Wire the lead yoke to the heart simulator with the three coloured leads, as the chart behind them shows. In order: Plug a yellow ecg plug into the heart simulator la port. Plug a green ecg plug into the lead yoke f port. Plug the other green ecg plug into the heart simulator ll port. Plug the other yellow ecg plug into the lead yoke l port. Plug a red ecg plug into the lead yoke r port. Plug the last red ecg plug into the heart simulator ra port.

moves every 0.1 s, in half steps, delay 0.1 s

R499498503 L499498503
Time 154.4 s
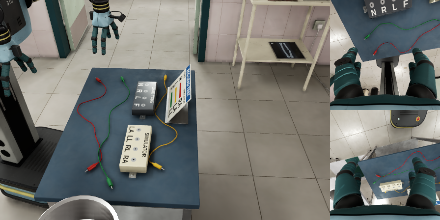C540 R379633444500600500527500596112t519434631i519566631m481566631r481434631e311593413 L437641518500600500473500404112t519566631i519434631m481434631r481566631e410597589

B502497502
B506489506
L498500501 B513479511
B519468516
B525459521
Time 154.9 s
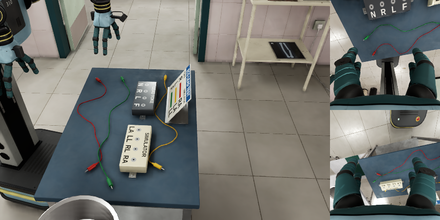C540 R383633440500600500525500597112t519434631i519566631m481566631r481434631e314593408 L439640516500600500475500403112t519566631i519434631m481434631r481566631e410597586

B529452525
R496500497 B532448527
B534445529
B534445529
B533446528
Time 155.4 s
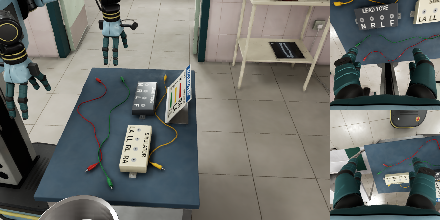C540 R402633416500600500515500599112t519434631i519566631m481566631r481434631e335593380 L451640497500600500485500401112t519566631i519434631m481434631r481566631e414597566

B531450526
B527456524
B522463520
B517472515
B511482509
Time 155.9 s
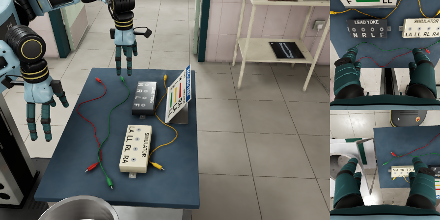C540 R420634399500600500507500600112t519434631i519566631m481566631r481434631e359593355 L462641483500600500493500400112t519566631i519434631m481434631r481566631e420597548

hold
hold
hold
B500499500
hold
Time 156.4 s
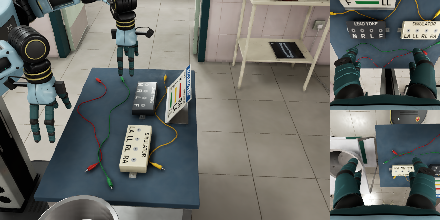C540 R423633397500600500505500600112t519434631i519566631m481566631r481434631e363593351 L463640482500600500495500400112t519566631i519434631m481434631r481566631e421597545

hold
hold
hold
hold
hold
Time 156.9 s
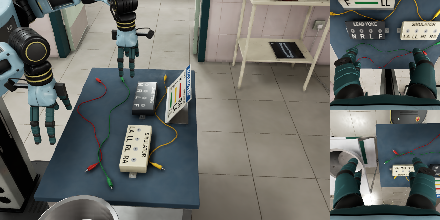C540 R424633395500600500505500600112t519434631i519566631m481566631r481434631e363593350 L464641481500600500495500400112t519566631i519434631m481434631r481566631e422597544

hold
hold
hold
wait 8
R506498511504498495500t500512500i500488500m500488500r500512500 L497500490491498500500t500488500i500512500m500512500r500488500
R517496523511496492500 L494502476483496502500
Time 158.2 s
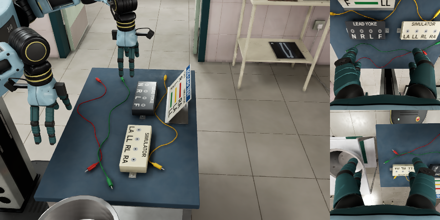C540 R424633395500600500505500600112t519434631i519566631m481566631r481434631e363593350 L464641481500600500495500400112t519566631i519434631m481434631r481566631e422597544

R539490540519494485500t500511500i500489500m500489500r500511500 L491506457467490506500t500489500i500511500m500511500r500489500
R564484554528492481500t500510499i500490499m500490499r500510499 L487512446454484511500t500489499i500510499m500510499r500490499
R595476565535494477500t500511498i500490499m500490499r500510499 L484518443442478519500t500489499i500511500m500511500r500489500
R619468573540494472500t500511494i500489496m500489496r500511496 L480522449437472526500t500489494i500511496m500511496r500489496
R635464576542498472500t500514486i500488489m500488489r500512489e563468535 L480522461435468532500t500486486i500512489m500512489r500488489
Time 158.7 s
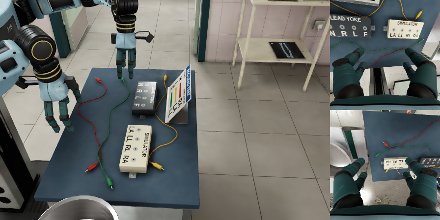C540 R434631404509598515500485599082t519452631i519550631m481550631r481450631e367591352 L462642471495597477503477403082t519548631i519450631m481450631r481550631e422602547

R642464577540500472500t500516483i500483483m500483483r500517483 L481520476438466532500t500484483i500515485m500515485r500485485
R642468577541502474500t500513486i500485484m500485484r500515484 L482516491442466535500t500487486i500515484m500515484r500485484
R641472580541502474500t500510490i500488487m500488487r500512487 L484514504446464535500t500490490i500512487m500512487r500488487
R640480582543504478500t500509494i500492491m500492491r500508491 L489514513450462538500t500491495i500509491m500509491r500491491
R639486585545506479500t500509497i500492495m500492495r500508495 L491512521454460538500t500491496i500508494m500508494r500492494
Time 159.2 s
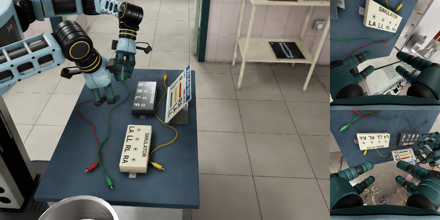C540 R463624420525587542495458590040t519473612i519529614m481529614r481471614e382586361 L458646465486576436534443425041t519528612i519470615m481470615r481530615e419616559

R639496585548510479500t500503499i500491498m500491498r500509498 L495510530454460538500t500493499i500509497m500509497r500491497
R639506585551514480500t500504500i500497499m500497499r500503499 L496508536457458538500t500499499i500503499m500503499r500497499
R639520581556518482500t500501500 L501508545458454540500t500495498i500504497m500504497r500495497
R637536573560524485500t500505498i500496497m500496497r500504497 L503506553458450545500t500499500i500503500m500503500r500497500
R636558557561532486500t500502500i500497500m500497500r500503500 L509504561459446546500t500496498i500507497m500507497r500493497
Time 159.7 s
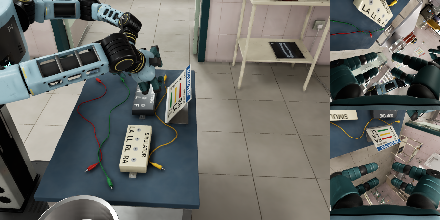C540 R490623437536568564493433574024t519480609i519521609m481521609r481479609e401593373 L458648469491550414565438457025t519520609i519479609m481479609r481521609e409628574

R632576541560540489500t500503498i500494497m500494497r500506497 L514504565460442548500t500494496i500512494m500512494r500489494
R622596517558548490500t500499501i500499501m500499501r500501501 L523500569459440551500t500499500i500501500m500501500r500498500
R610606494552554491500t500499501 L532496569460436553500t500502502i500498502m500498502r500502502
R596600468541560488500 L545490569458434554500r500505504
R583580448530562484500 L558484564456434554500
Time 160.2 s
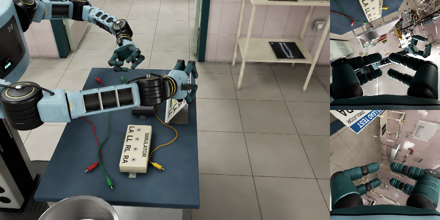C540 R519635448557534575500409541018t519483608i519517608m481517608r481483608e413616388 L462648482517523404591460507011t519514607i519487606m481487606r481513606e393633587

R569544430516562478500 L573478561452434555500
R559510419503560476500 L581478559450434555500
R549490409492558477500 L582484561449434558500
R540484404485556481500 L579494565449434558500
R530492403482556487500 L571508571450434560500
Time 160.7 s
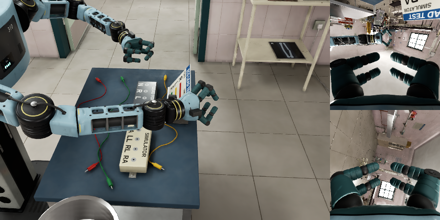C540 R537646433588513545501403526019t519482609i519518609m481518609r481482609e413629395 L479644498559507420579514560018t519517609i519483609m481483609r481517609e387633590

R522502403479556495500 L562520576451436562500
R509514405478554505500 L551536580452436563500
R500526405475550513500 L539548579452436563500
R488540407474546523500 L525560577453436565500
R481554411474542532500 L511568573454438567500
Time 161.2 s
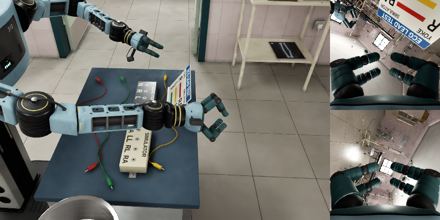C540 R542647413599514507510408539019t519482609i519518609m481518609r481482609e414625394 L492649515585517450528565571018t519517609i519483609m481483609r481517609e387629591

R468566422473536543500 L496578570456438568500
R459576434473530552500 L482584566457438570500
R446582449475522560500 L465578559460438570500
R437582465478512566500 L450566551463440571500
R424568483482502573500 L433544544466440572500
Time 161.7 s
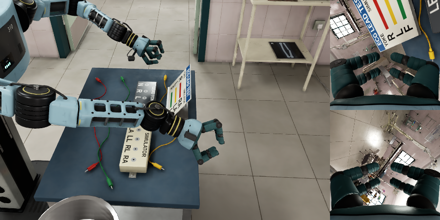C540 R537662396589540478546426548019t519482609i519518609m481518609r481482609e415619394 L492666530585549480463582543018t519517609i519483609m481483609r481517609e388628591

R414552500486492577500 L418530538468440573500
R405554518493480581500 L405540529472440576500
R398568533497468581500 L393560520475442576500
R393584547503458580500 L385580513480446578500
R392592557510450576500 L380590508483448576500
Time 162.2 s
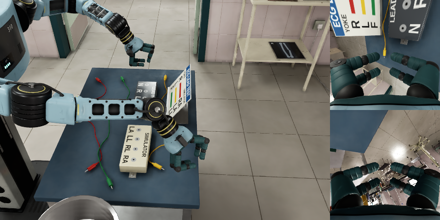C540 R519676396558578476572464559019t519482609i519518609m481518609r481482609e414616392 L474678539554584495416554498018t519517609i519483609m481483609r481517609e387626592

R398580560516448569500 L385578504490456571500
R407560560520448560500 L394560499494462562500
R427536550519458544500 L416536499495472547500
R447520537514470531500 L441520499497482533500
R468510521509482518500 L468508499499490519500
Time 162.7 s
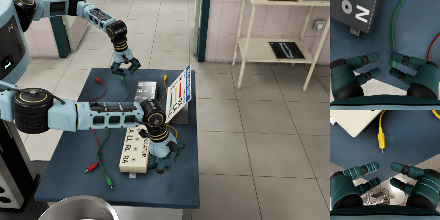C540 R499692408521598498558489581019t519482609i519518609m481518609r481482609e414622393 L450693540509600497406508466018t519517609i519483609m481483609r481517609e387629591

R483502511
L495500498
hold
hold
hold
hold
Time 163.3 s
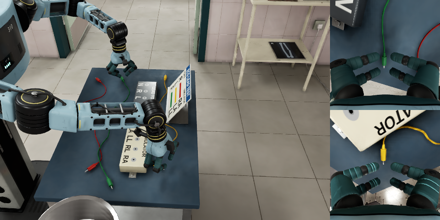C540 R495693411513599503552490585019t519482609i519518609m481518609r481482609e414623394 L446694540501600497407500462018t519517609i519483609m481483609r481517609e387630591

hold
hold
R495498498
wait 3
R497514499
R499530498500502500500
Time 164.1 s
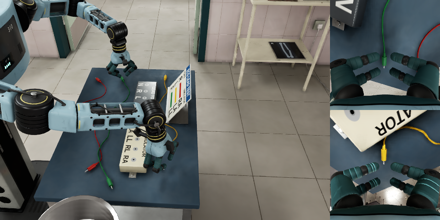C540 R495693411513599503552490585019t519482609i519518609m481518609r481482609e414623393 L446694540501600497407500462018t519517609i519483609m481483609r481517609e387630591

R499550498500504500500
R499558498
R499548498
R497532499499502498500
R497516499
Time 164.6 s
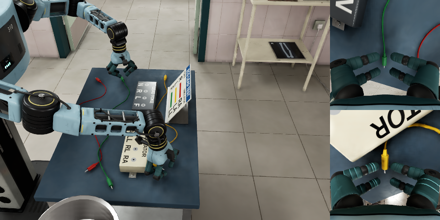C540 R495703411513599503554490584019t519482609i519518609m481518609r481482609e414628399 L446694540501600497407500462018t519517609i519483609m481483609r481517609e387630591

hold
hold
hold
hold
Rt500503502i500495500m500495500r500505500
hold
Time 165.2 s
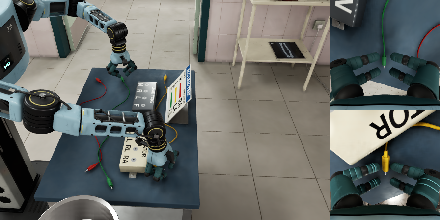C540 R495704411513599503554490584018t519483608i519518609m481518609r481482609e415629400 L446694540501600497407500462018t519517609i519483609m481483609r481517609e387630591

R497504499t500503501
Rt500501500i500496498m500496498r500504498
Rt500504498i500492494m500492494r500508494
Rt500505497i500489492m500490493r500510493
R497500499i500492494m500493495r500507495
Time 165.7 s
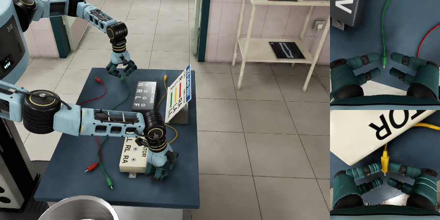C540 R495704411513599503554490584009t519488607i519513608m481511607r481489607e414629400 L446694540501600497407500462018t519517609i519483609m481483609r481517609e387630591

R497498499t500504499i500493496m500497499r500503499
R496496497t500503500i500495498m500500501r500500501
R495492491502502499500t500502501i500496499m500501502r500499502
R493492479506508499500t500501500i500497499m500502502r500498502
R489494463511514499500t500501500i500498499m500503502r500497502
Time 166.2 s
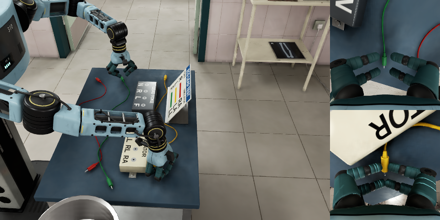C540 R495704410514599503554490583008t519488608i519512608m481507605r481493605e414629399 L446694540501600497407500462018t519517609i519483609m481483609r481517609e387630591

R487498448513520500500t500501500i500499499m500503502r500497502
R485500440516524501500m500503502r500497502e487498462
R486500444515522499500t500500499i500499500
R488500452513518500500i500499500m500502501r500498501
R491498466509512500500t500500499
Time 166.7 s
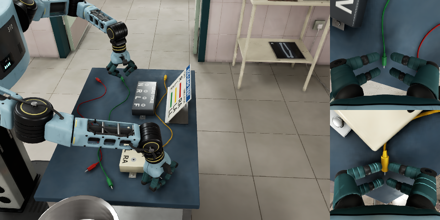C540 R494704402514599509564484575009t519488609i519513609m481510608r481490608e412628390 L446694540501600497407500462018t519517609i519483609m481483609r481517609e387630591

hold
Rt500501500i500498499m500499500r500501500
Rt500502499i500497498m500498499r500502499
hold
hold
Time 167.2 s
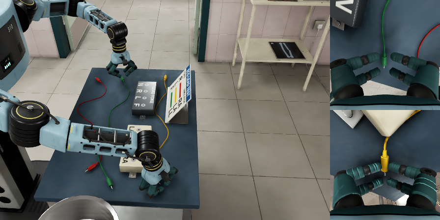C540 R493704397515598513569480570009t519487608i519513609m481511608r481489608e411629388 L446694540501600497407500462018t519517609i519483609m481483609r481517609e387630591

Rt500501500i500498499
Ri500499500m500501500r500499500
Rt500499500i500501500m500502500r500498500
Rt500497500i500504500m500504501r500496501
Rt500495500i500505500m500505501r500495501
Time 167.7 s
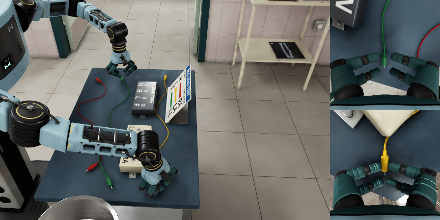C540 R493704397515598513569480570010t519487608i519513610m481511607r481489607e411629388 L446694540501600497407500462018t519517609i519483609m481483609r481517609e387630591

hold
Rm500504501r500496501
hold
Rm500502500r500498500 L499500498
R496492500 L499508498
R493486504498500501500t500500501 L499516498
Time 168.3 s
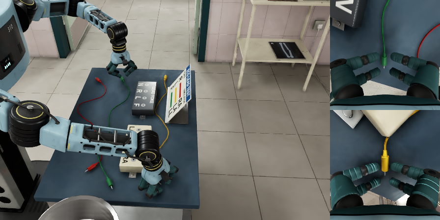C540 R493704397515598513569480570019t519483608i519518610m481516609r481484609e411629388 L446694540501600497407500462018t519517609i519483609m481483609r481517609e387630591

R483478511495502507500 L501530497
R474476523491502514500 L501540497
R464484535486500521500 L502542499502500499500
R458500540484500526500 L499536498
R464514535487500523500r500499501 L500528500
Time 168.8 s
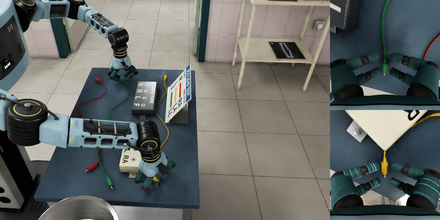C540 R489701400507599507571490570019t519483609i519518610m481517609r481483609e411626387 L446701539501600497407500462018t519517609i519483609m481483609r481517609e388632590

R474526523490500516500m500501501 L497520499
R483526511 L497514499500500500500
R491520505 L497510499
R496510500
Lm500499501
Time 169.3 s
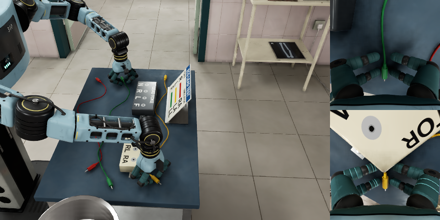C540 R485704404498600502571500570019t519483609i519518610m481517609r481483609e413627392 L446705539501600497407500462018t519517609i519483609m481483608r481517608e389634589

Lr500501501
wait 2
Rt500505500i500495500m500496501r500504501 Lt500495500i500505500m500504501r500496501
hold
Rt500505500i500495500m500496501r500504501 Lt500495500
Rt500505500i500495500m500496501r500504501 Lt500495500i500505500m500504501r500496501
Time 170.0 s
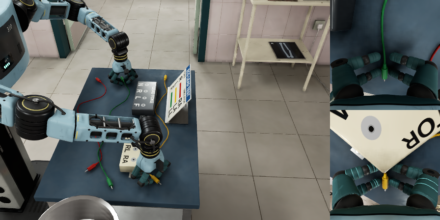C540 R485705404498600502571500570015t519485609i519516609m481516608r481484608e413628393 L446705539501600498407500462015t519515609i519485609m481485608r481515608e389634589

Rt500505500i500495500m500500501r500500501 Lt500495500i500505500m500499501r500501501
Rt500505500i500495500m500501501r500499501 Lt500495500
Rt500499500i500495500 Lt500495500i500505500
Rt500499500i500495500 Lt500495500i500505500
Rt500501499i500499499 Lt500495500
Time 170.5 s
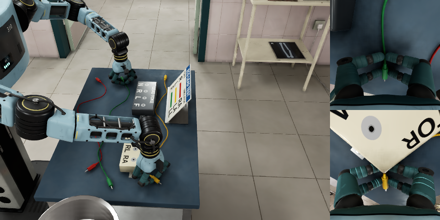C540 R485705404498600502571500570003t519491609i519510609m481513608r481487608e413628393 L446705539501600498407500462000t519508609i519491609m481487608r481513608e389634589

Rt500506496i500494495m500494496r500507496 Lt500499500i500503500
Rt500510493i500488489m500487491r500513491 Lt500496496i500507495m500506497r500494497
Rt500512490i500484485m500484487r500517487 Lt500492492i500513489m500513491r500487491
Lt500489490i500517484m500517487r500483487
Rt500510492i500486487m500485489r500514489 Lr500485488
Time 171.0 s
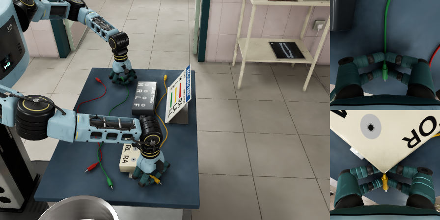C540 R485705404498600502571500570000t519493608i519507608m481511607r481489607e413628393 L447705539501600497407500462000t519506609i519493609m481488607r481512607e389634589

R495500503t500509493i500486488 L497500499i500516486
R495496503 L497498499r500486489
R495486503 L497490499
R495472503503502501500 L498480501m500514489
R493456508504506503500t500509493 L499468498497500499500
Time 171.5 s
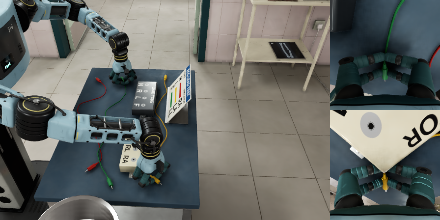C540 R485705404498600502571500570000t519494607i519506608m481511607r481489607e413628392 L447705539501600497407500462000t519505608i519494608m481489607r481511607e389634589

R491444518508514507500t500509493r500515489 L501456493494498497500e501480506
R490440532515526512500i500486487 L506450481486498494500
R487442549524540517500t500510492 L515448468477494490500
R486444568533550519500m500484488 L522452455466492486500
R484444585540558520500t500513489i500486486r500516488 L526456446456490480500
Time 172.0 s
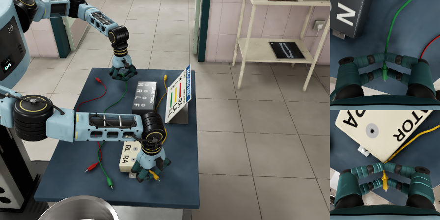C540 R484698404494600507578500563000t519493609i519505609m481511607r481489607e413625391 L448698536503600493408500461000t519505608i519494608m481489607r481511607e388630591

R485444600545562517500t500515487i500491491e500496496 L528458442449490477500
R488460567542566516500 L535460437449488475500
R492470549547566512500 L541458422449488475500
R492470545549566508500 L541458418449488472500
R490466546551566503500 L537458424448488471500
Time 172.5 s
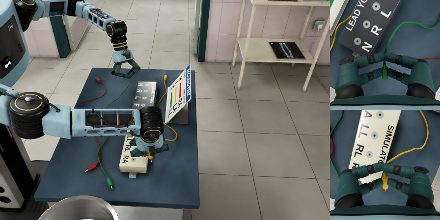C540 R482688422492591541598499520000t519493610i519502605m481511608r481489608e411624388 L455687523521589460411500454000t519505608i519494608m481489607r481511607e385630592

R488462551551566498500 L534458431448488471500
R488462551549566495500 L533462433448488469500
R489464549549566490500 L534466431449486468500
R488468547548564484500e429518433 L534474431451484467500
R484472547550562479500e432518443 L532482431453482466500
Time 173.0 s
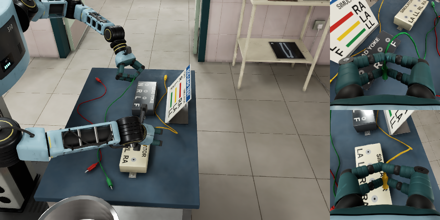C540 R481681432520571567596499473000t519493610i519502605m481511608r481489608e399629370 L464679506542563435416500446000t519505608i519494608m481489607r481511607e384633592

R479478551551556473500e436522455 L530492432455480465500
R473486557552552466500e444536471 L528498433455480465500
R472494562552548461500 L526504437457480466500
R470502563550544458500 L524510442462480466500
R472508558544538459500 L521516453469480471500
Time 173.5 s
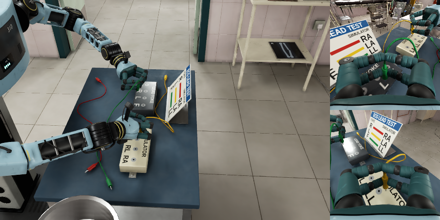C540 R479676443559538571578499437000t519493610i519502605m481511608r481489608e386634361 L472676492562528427424500435000t519505608i519494608m481489607r481511607e383648585

R474512545535534464500e433640553 L515520465476484476500
R479514529525528471500e442610553 L510520477482488482500
R485512519517518480500r500516487e462568540 L505518484
R490510512510510488500 L503510492495496494500
hold
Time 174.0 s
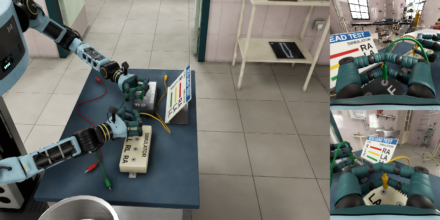C540 R475678452579506562562500421000t519493610i519502605m481511608r481489608e375657369 L476679485572505431430500428000t519505608i519494608m481489607r481511607e378664572

R496500502501502497500 L497502499499498498500
hold
hold
hold
hold
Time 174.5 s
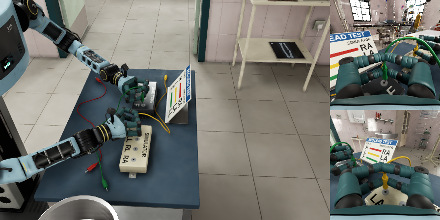C540 R474679453580503560560500420000t519493610i519502605m481511608r481489608e374659371 L476679484573503431431500427000t519505608i519494608m481489607r481511607e378665571

hold
hold
hold
hold
hold
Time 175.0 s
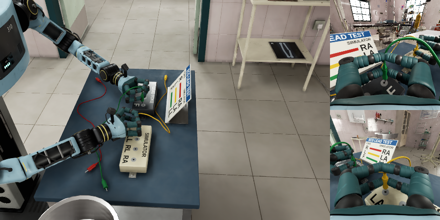C540 R474679453580503560560500420000t519493610i519502605m481511608r481489608e374659371 L476679484573503431431500427000t519505608i519494608m481489607r481511607e378665571

hold
hold
hold
hold
hold
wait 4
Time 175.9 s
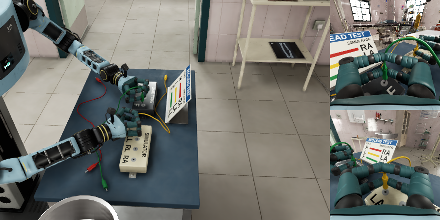C540 R474679453580503560560500420000t519493610i519502605m481511608r481489608e374659371 L476679484573503431431500427000t519505608i519494608m481489607r481511607e378665571

hold
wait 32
R500502500503500501500 L500502500501500497500
R501506502505500502500 L500504500502500495500
R503510501508500503500 L500508500501500493500
R503512501507500501500 L500510500502500495500
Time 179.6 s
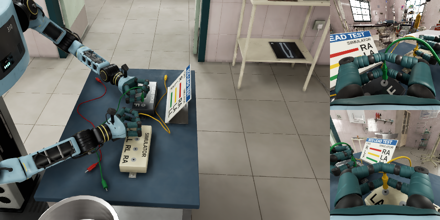C540 R474680453580503560560501420000t519493610i519502605m481511608r481489608e374659371 L476680484573503431431501427000t519505608i519494608m481489607r481511607e378665571

R501514502t500511491i500491493m500485489r500515489 L497512499
R498514501t500508494i500495497m500489493r500511493 L497512499
R498510501t500506495i500497499m500492495r500508495 L496510502
R496508500t500507494i500495497m500490493r500510493 L498508501
R497506499t500508493i500493496m500488492r500512492
